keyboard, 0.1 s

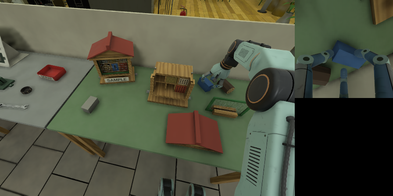R 391 533 545, -7 98 20, -37 -21 90, 56, tips 0 -35 147, 32 18 147, -31 18 147. Base. Camera 600, 0 79 62, 100 0 0

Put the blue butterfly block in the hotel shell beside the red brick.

> a1 f7 x20 thumb 0 4 0 index -4 -2 0 middle 3 -2 0
